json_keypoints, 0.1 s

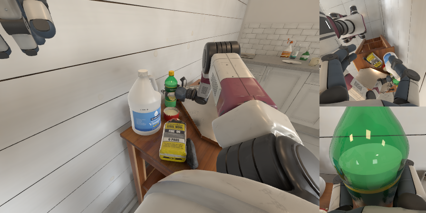R 566 -684 108, 99 12 -7, 12 -99 3, 24, tips 0 -23 142, 23 20 144, 0 19 144, -23 19 144. L 387 -120 450, -1 0 -100, 95 -31 -1, 78, tips 0 49 145, 23 -47 147, 0 -47 147, -23 -102 129. Camera 134 -71 464, 52 -66 -54, -79 -61 0
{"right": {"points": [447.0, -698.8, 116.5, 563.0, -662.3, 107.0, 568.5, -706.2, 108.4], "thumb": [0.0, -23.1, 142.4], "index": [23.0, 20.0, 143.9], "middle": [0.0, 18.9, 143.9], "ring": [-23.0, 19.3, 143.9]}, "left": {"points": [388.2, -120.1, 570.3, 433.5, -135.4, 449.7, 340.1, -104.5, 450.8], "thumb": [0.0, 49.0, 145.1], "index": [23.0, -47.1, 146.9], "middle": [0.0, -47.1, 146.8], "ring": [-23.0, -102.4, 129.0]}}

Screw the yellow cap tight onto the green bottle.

{"right": {"points": [447.1, -698.6, 117.2, 564.1, -669.3, 108.0, 567.8, -698.9, 109.0], "thumb": [0.0, -6.0, 136.0], "index": [23.0, 15.9, 143.2], "middle": [0.0, 11.5, 142.4], "ring": [-23.0, 12.5, 142.1]}, "left": {"points": [387.5, -119.9, 570.9, 433.2, -135.4, 450.3, 339.3, -104.2, 451.4], "thumb": [0.0, 48.8, 144.9], "middle": [0.0, -48.0, 146.6], "ring": [-23.0, -102.5, 129.5]}}
